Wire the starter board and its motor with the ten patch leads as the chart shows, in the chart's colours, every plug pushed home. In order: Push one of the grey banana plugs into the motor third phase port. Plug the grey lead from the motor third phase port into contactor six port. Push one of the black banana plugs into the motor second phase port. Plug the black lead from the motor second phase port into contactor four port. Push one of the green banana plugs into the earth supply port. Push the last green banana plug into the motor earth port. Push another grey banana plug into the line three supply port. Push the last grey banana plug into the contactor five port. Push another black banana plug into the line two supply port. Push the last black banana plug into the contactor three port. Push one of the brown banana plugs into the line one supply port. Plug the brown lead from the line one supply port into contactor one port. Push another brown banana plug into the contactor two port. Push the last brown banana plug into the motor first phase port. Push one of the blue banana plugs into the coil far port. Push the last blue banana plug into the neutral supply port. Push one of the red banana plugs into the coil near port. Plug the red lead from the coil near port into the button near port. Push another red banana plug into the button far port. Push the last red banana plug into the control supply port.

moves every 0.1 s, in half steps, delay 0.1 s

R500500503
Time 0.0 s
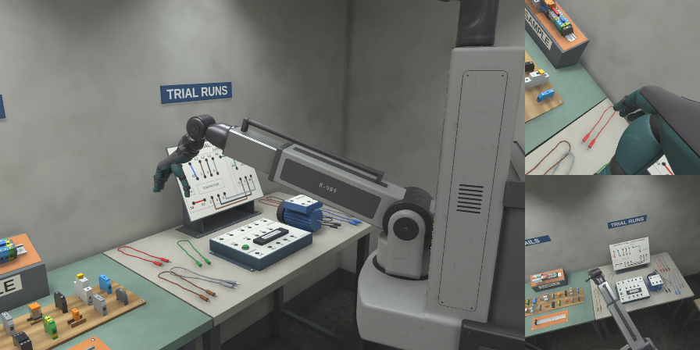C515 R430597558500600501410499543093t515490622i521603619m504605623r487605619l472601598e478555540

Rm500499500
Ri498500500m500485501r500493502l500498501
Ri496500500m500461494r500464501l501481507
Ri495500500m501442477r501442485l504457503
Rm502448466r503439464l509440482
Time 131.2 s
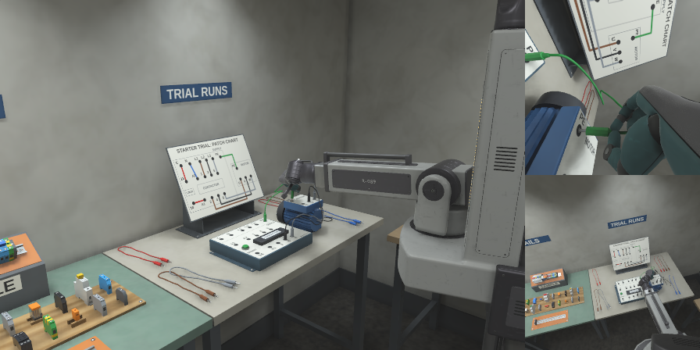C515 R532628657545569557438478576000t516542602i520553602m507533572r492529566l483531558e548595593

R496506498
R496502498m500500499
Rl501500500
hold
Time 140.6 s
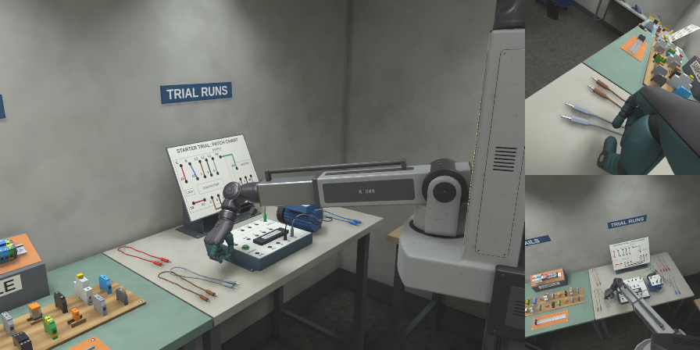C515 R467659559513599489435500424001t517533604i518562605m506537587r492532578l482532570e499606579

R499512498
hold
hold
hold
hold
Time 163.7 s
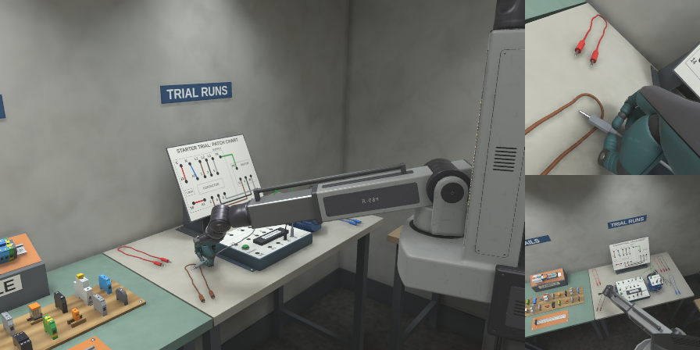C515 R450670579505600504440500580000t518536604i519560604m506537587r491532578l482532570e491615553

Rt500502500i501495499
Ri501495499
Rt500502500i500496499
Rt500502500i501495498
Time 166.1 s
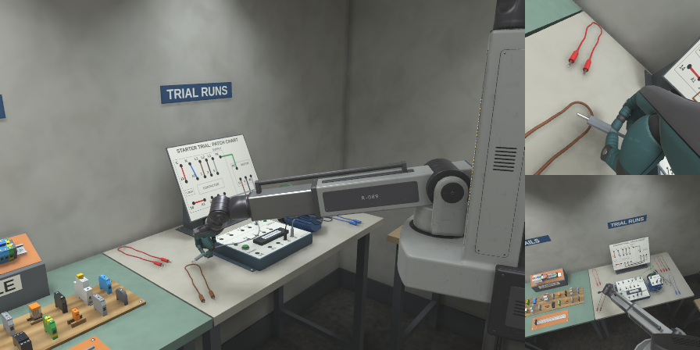C515 R450662579505600504440500580000t518539604i519554603m507533577r492530569l483530562e491609553

R540452537505502491500
R559460550512506483500
R573464565517510476500i501496497
R581468571520510471500t500504498m500500499r500500497l501501500
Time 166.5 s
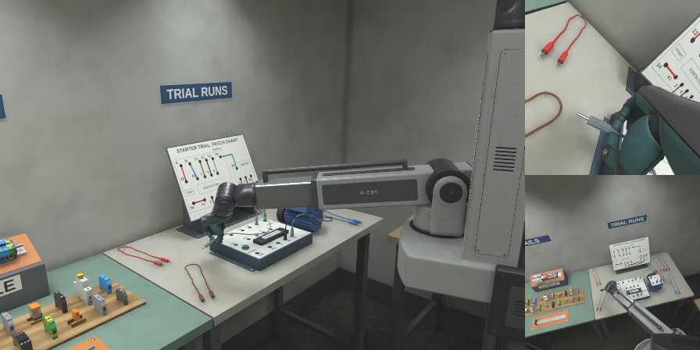C515 R460652588514599510442500582000t518539604i519554603m507533577r492530569l483530562e496601556

R583472574523510468500i501495497m500500497r500500496l501501498
R584476576523512468500t500505497i501494496m500499496l501500497
R584478576522512467500m500499496r500500496
R584480576522512467500t500506497i501494496m500500496r500500496l501500498
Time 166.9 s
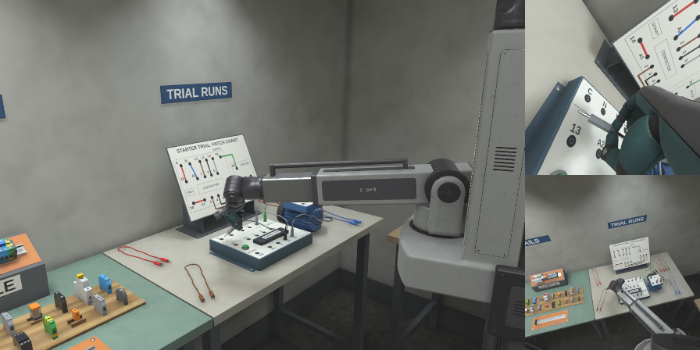C515 R479646604536591523449499586000t518540603i520553603m507533574r492530567l483531559e501598562

R584482576524512466500m500500497
R587484576523512468500
R584486576523510468500
R582490573522510470500
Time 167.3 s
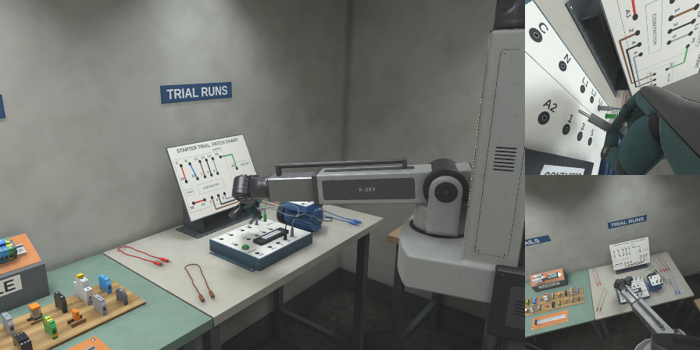C515 R498641620557575532456495590000t518540603i520553603m507533570r492529564l483531557e507600570

R574500566517508476500
R561508556512506483500
R541522539507504489500
R524534524t500505498
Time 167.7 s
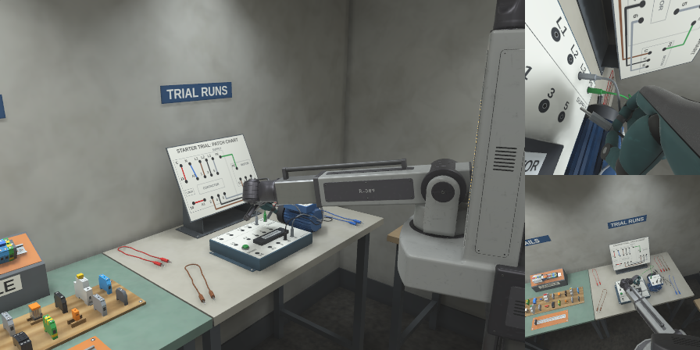C515 R513641633570562536460492591000t518541603i520553603m507533570r492529564l483531557e513605579

R510526510t500503499i501497498
R503510503t500502499m500500502r499500500l501500502
Rm500500504r499500501l501500504
Rm500500505r499500502
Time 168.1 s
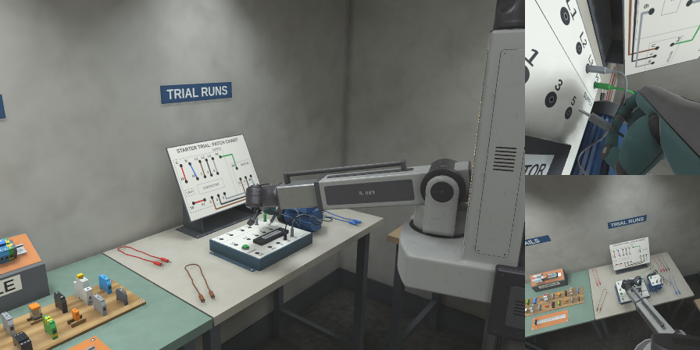C515 R516645635571561536460492591000t518540603i520553603m507533571r492529565l483531558e515610581

Rr500500502l501500504
Rm500501502
R501502502
R508508504500500503500
R514516504m500500501
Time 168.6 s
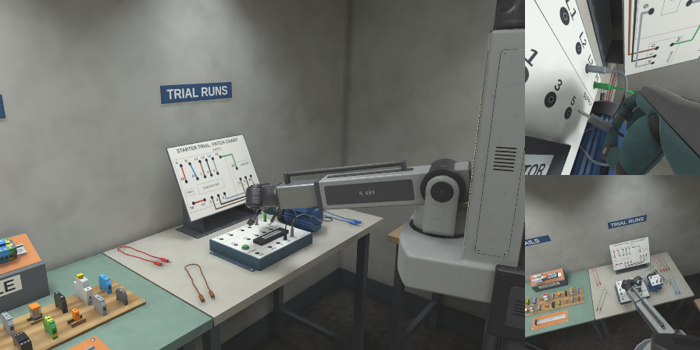C515 R516645635571561536460492591000t518540603i520553603m507533576r492529568l483531561e516610581

R511516504500502503500
R503514503
R498510501
R497508500
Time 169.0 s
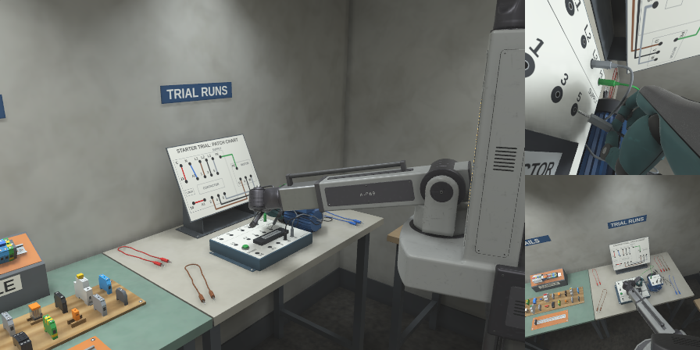C515 R518648636570562535461491592000t518540603i520553603m507533577r492529569l483531561e518612582

R497508500
R497506500
R490500498498500504500
R485494494495500509500
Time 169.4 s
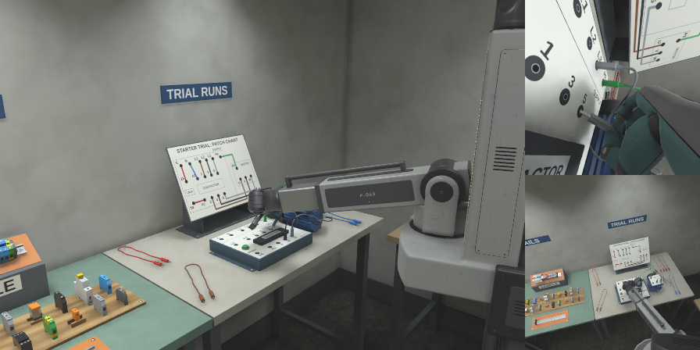C515 R517650635570562535461491592000t518540603i520553603m507533577r492529569l483531561e517613582

R481494492495500509500
R481498492495500509500m500500499
R480502491495500509500
R480508491495500509500t500503499i500496498r499500498l501500500
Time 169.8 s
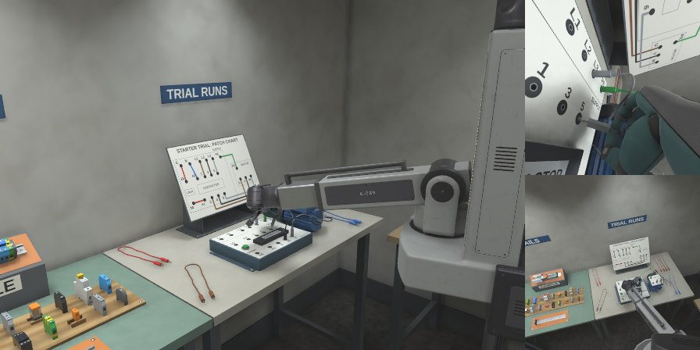C515 R514649633565568533462492592000t518540603i520553603m507533576r492529569l483531561e516610581

R486514496t500504498i500496497m500500498r500500497l501500499
R496516501t501505498i501495497m500500497r500500496l500500498
R500514503m500499496r500500496
Rt501506497i501494497r500500496l500500498
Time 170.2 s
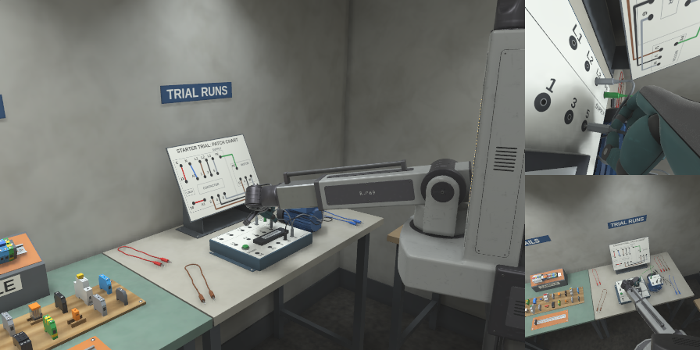C515 R511650632563571532462492592000t517540603i520553602m507533574r492529567l483530559e515610580

Rm500500498
R497510503m500500498
R498508501
R498508501
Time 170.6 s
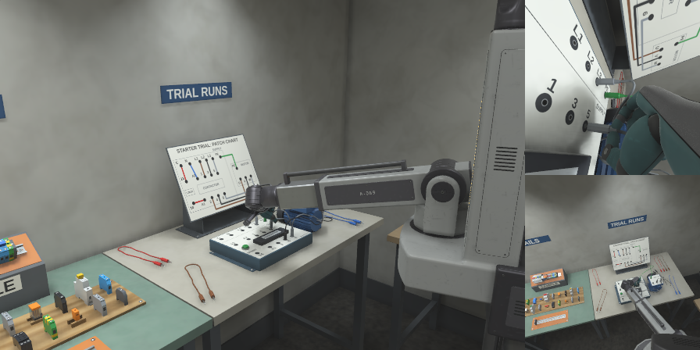C515 R511650632562571532462492592000t517541603i520553602m507533571r492529564l482530557e515610581

Rl501501500
hold
Rt502507496i502493495m500500501l501500501
R497512503t503513492i503488492m500500502r499500500l501500502
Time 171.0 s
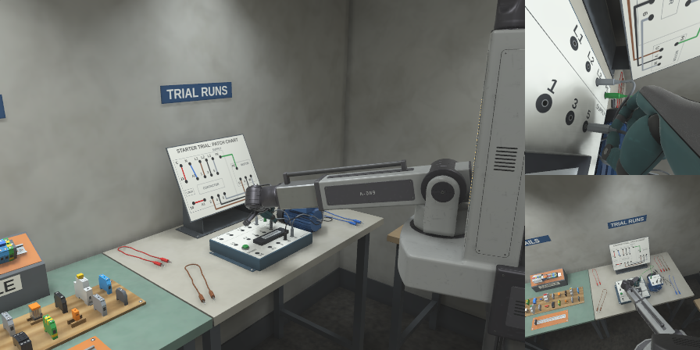C515 R511650632562571532462492592000t517541603i520553602m507533570r492529564l483531557e515610581

R497518503t503517489i504485489m500500501
R497522503i504485489r499500499l501500501
R498524501m500500499l501500500
R497524503
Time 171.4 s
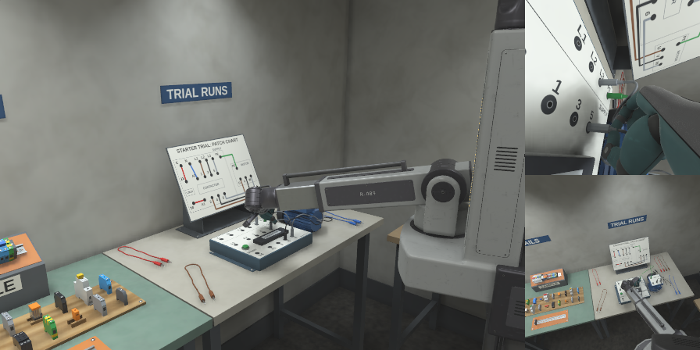C515 R511652632562571532462492592000t517542602i520552601m507533570r492529565l483531558e515611581

R497528503
hold
R497528503l501500500
Ri503486490
hold
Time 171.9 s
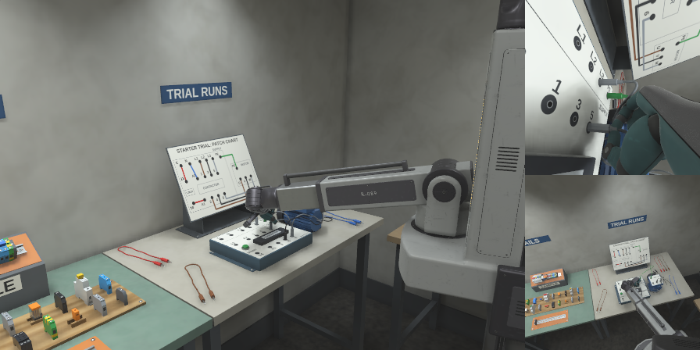C515 R511652632562572532462491592000t517542601i520551601m507533570r492529564l483531557e514612581

R496526501t503515491i503487490r500500499l500500501
R498510501t503508495i502493495m500500503r500500502l500500502
R498496501t501497502i499505502m500501510r500501507l500500505
R500492503t501488502i498514504m499502512r499502512l500501511
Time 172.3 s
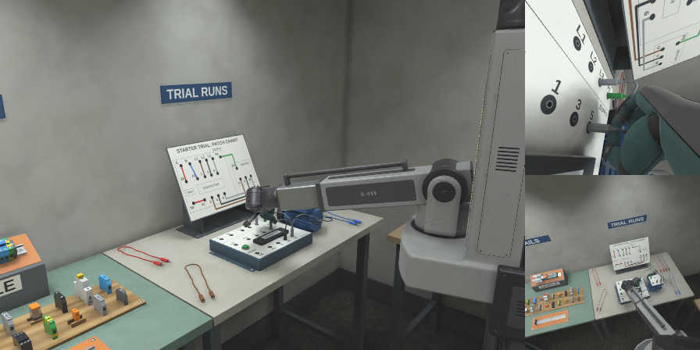C515 R511652632561572532462491592000t516543601i520551600m507532570r492529564l482530557e515611581

R501492502t501486502i498516504m499502510l500501507
Rt501487502i498514503m499502507r499501507l500501504
Rt500494501i498510502m500503506r500501503l500501502
R498498501t500499500m500503507l500501505
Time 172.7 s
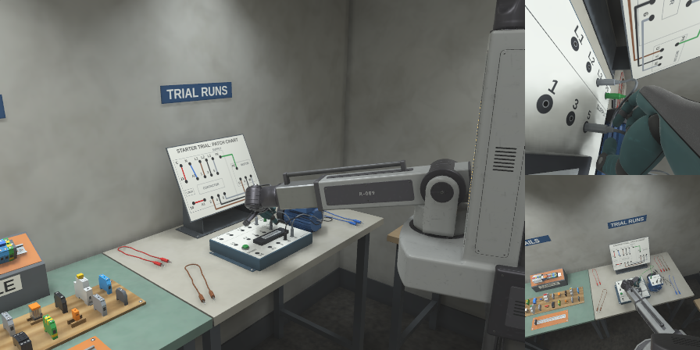C515 R511651632562571532462492592003t517531604i518565605m506534581r491531576l482531566e515610581

R496496501m500504508
R494490499i500501500m500503507
R490482498i500499500
R486474496i500497499m500501502
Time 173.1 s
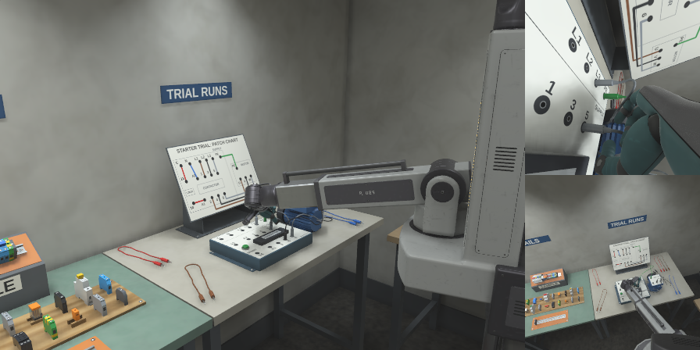C515 R510649632562571532462492592012t517528604i517572606m506538590r491532578l482532570e514609580

R485464494i500498499m500499497
R484442493498498501500t500503500i501495499m500498496
R485422494498498504500i501495499m500498496
R496400501495498509500i501495500
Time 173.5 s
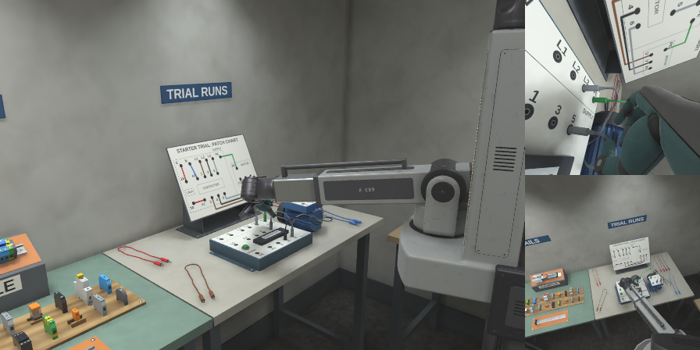C515 R507640630562572532462493592010t518529604i517570605m506537589r491532578l482532570e512601579

R509390511490498516500i500495500
R541400531486496524500t500501500
R570418552484494528500t500502500
R593446564483494529500t500500499i500497498m500500499l501500500
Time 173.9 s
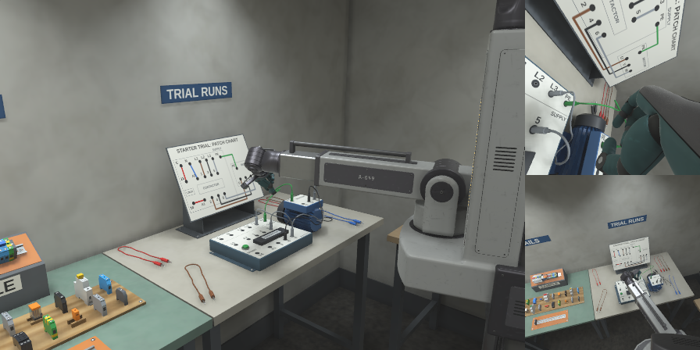C515 R510619633552581528460494592003t518531604i518563605m506536587r491532578l482532570e520580583

R602472572483496529500t501506497i502492496m500499496r500499496l501500497
R607492575484496528500t500501500i500500499m499500500r500499500l500501500
R609502574484494528500t500500501i500502501m500500501
R607506573484494528500r500500501
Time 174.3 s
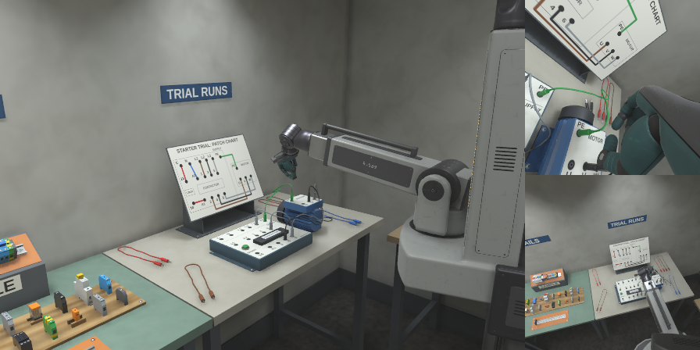C515 R528612645535592519458497591000t518535602i519558603m506536585r491531577l482532569e547569598

R607510573483496529500
R605520572483496529500
R603532571485494530500
R596550564485494530500
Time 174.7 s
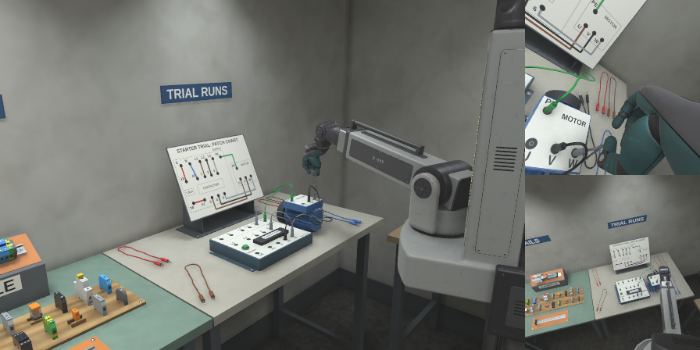C515 R551614660513599507455500589001t518533604i519562604m506536587r491531578l482533570e576569614

R586568559483496529500
R571588550483496529500
R557602542484496528500
R538612528483496527500
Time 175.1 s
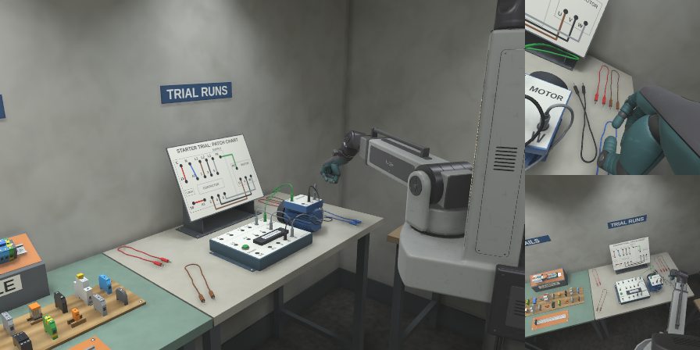C515 R572629674488599493450500587001t518533604i519562604m507536587r491531578l482533570e600581631

R524616517485496525500
R511606507489496519500
R503594503493498511500
R498576501497500505500
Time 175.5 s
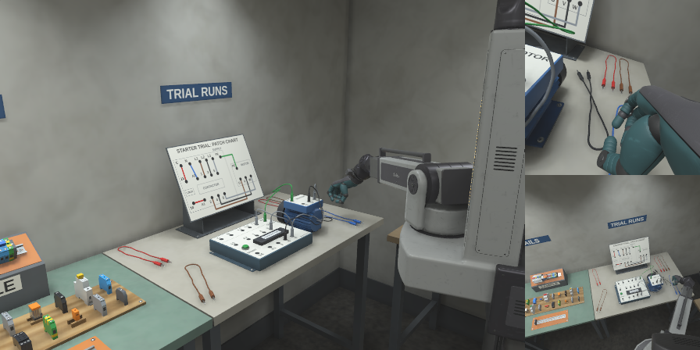C515 R578653678471594482447500585001t518533604i519562604m507536587r491531578l482533570e612604641

R498560501
R499534498
hold
R497500500
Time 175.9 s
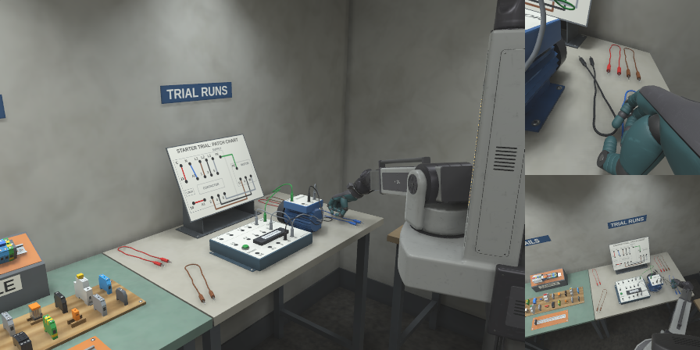C515 R578666678468593480447500585001t518533604i519562604m507536587r491531578l482533570e613615642

hold
hold
hold
R496500498
hold
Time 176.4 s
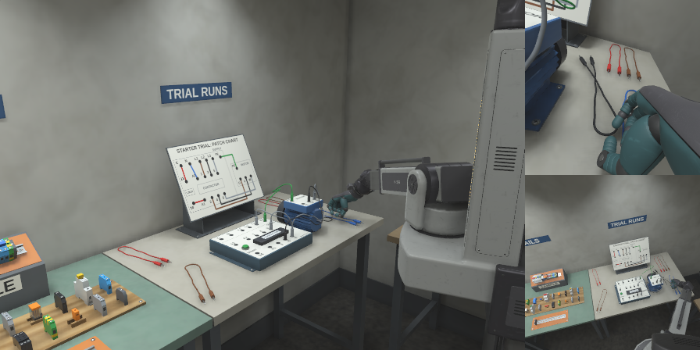C515 R578666678468593481447500585001t518533604i519562604m507536587r491531578l482533570e613615642

hold
hold
R487514503
R478528505
R483530504
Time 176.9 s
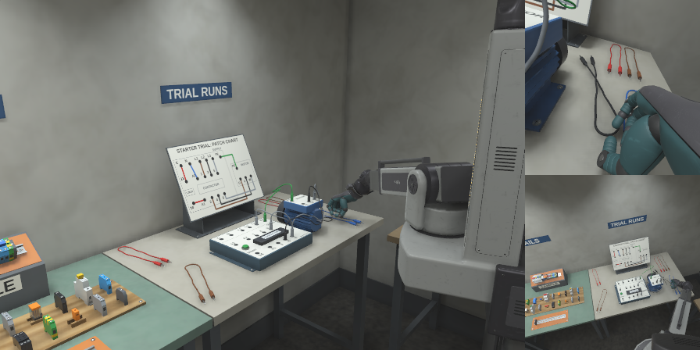C515 R577667678468593481447500585001t518533604i519562604m507536587r491531578l482533570e612616642

R493524501500498500500
R497516500
R497510500
hold
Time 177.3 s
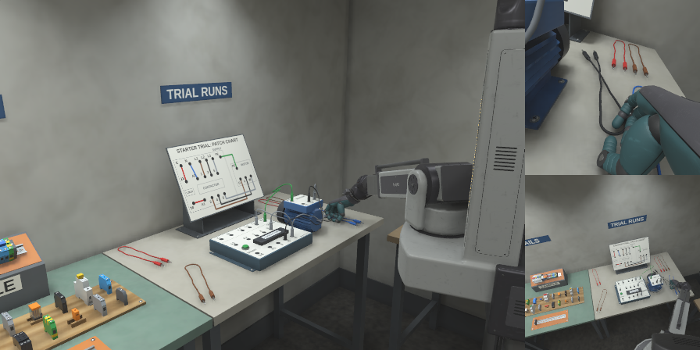C515 R575672679468593480446500584001t518533603i519562604m507536587r491531578l482533570e611620643

Rt499503501i500497500
Rt499504501i500496500
Ri500496500
Rt499503501i500496499
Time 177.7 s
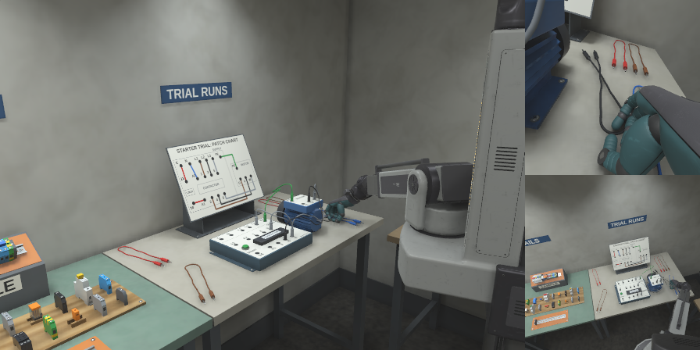C515 R575672679468593480446500584000t518536603i519559604m507536587r491531578l482533570e611620643

Ri500496499
Rt499502501i500496499
Rt499502501i500497499
Rt499502501i500496499
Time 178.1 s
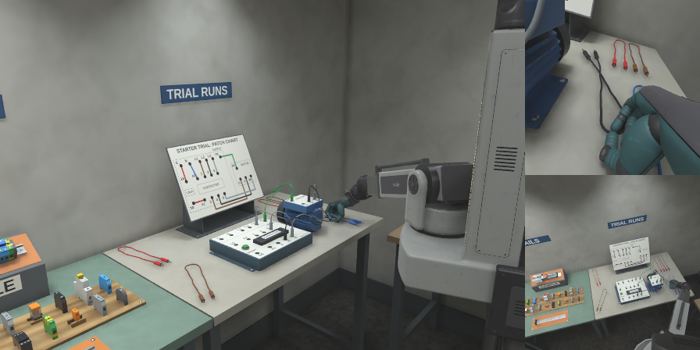C515 R575672678468593480446500584000t518539602i520554603m507536587r491531578l482533570e611620643

Rt499502502i501496499
Rt499502502i501496499
R498496501t499503501
R498482501
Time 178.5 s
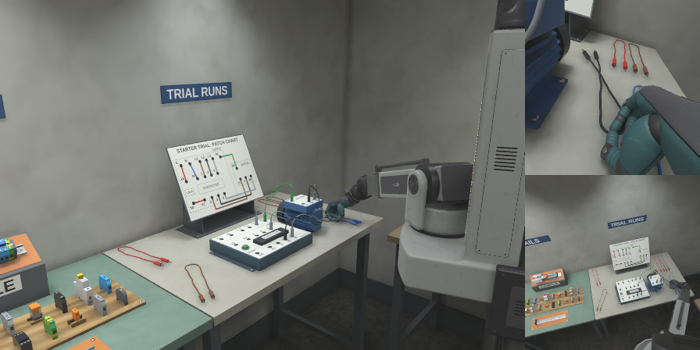C515 R575672679468593480446500584000t518541603i520552603m507536587r491531578l482533570e611620643

R498464501
R500450500t500503500
R500446500
R498452501
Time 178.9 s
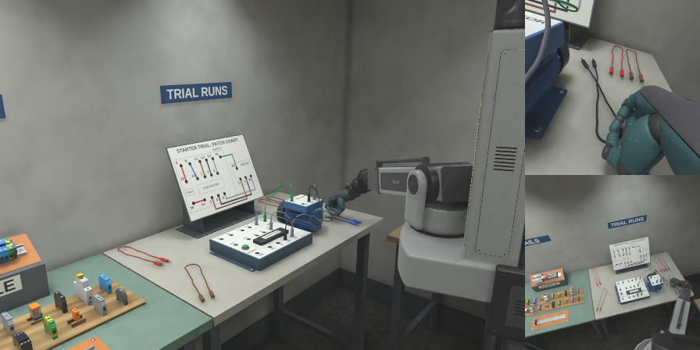C515 R575663679468593480447500585000t517541605i520552604m507536587r491531578l482533570e611614643

R498466501t501500498i500498498
R498484501t501502497i501496497m500499497r500499497l501499499
Ri500497497m500498496r500499496l502499496
Rt500501499i500498498m500498496r500499496
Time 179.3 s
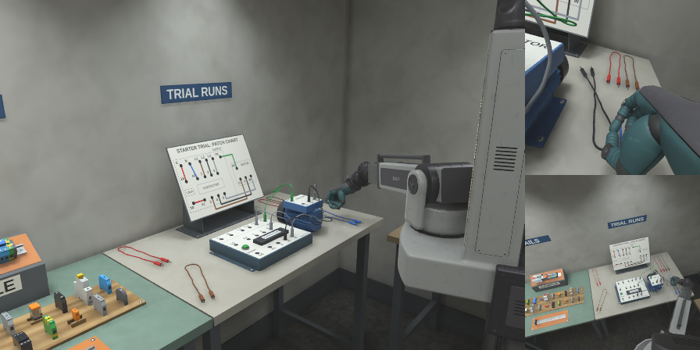C515 R575657679469593480447500584000t518541603i521552603m507535585r492531577l482532569e611608642

Rm500498496r500499496l501499496
R499506498502498496500i500499499l501500499
R502514499508492488500t500497500i499504500m500501501r500500501l500500502
R502520499515486480500t500494501i499508502m500501503r500501503
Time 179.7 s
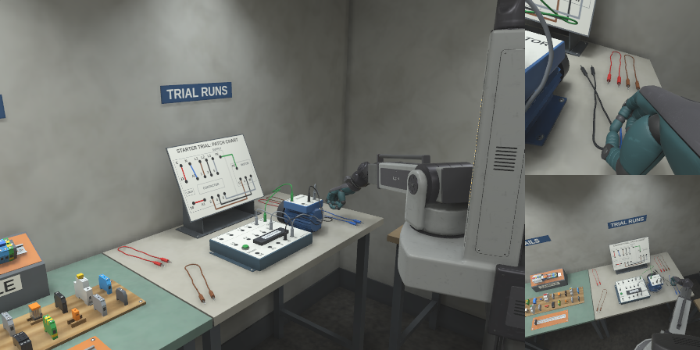C515 R575658679470593481446500584000t518541603i520552603m507533581r492530573l483531565e611608642

R502522499516484479500t500493502i499509502
R502522499516484479500m500501503r500501502l500501502
R504522499515486477500t500497500m500501503r499501502l500501502
R502518499512490483500t500499499m500501502l500501502
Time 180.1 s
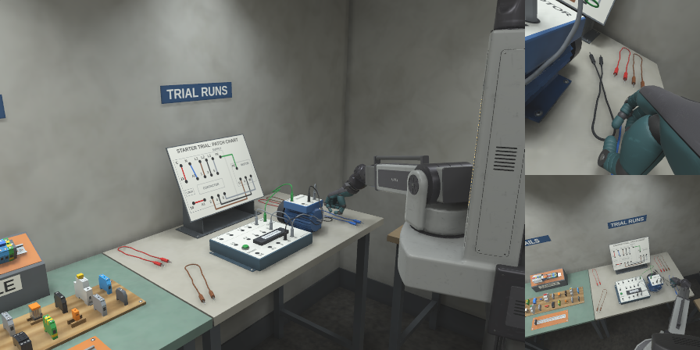C515 R577663679487599490436499577000t518534605i519562605m507535585r492531577l482532568e608610641

R499508498507494492500m500501501l500501502
Rl500500502
hold
hold
R491514505
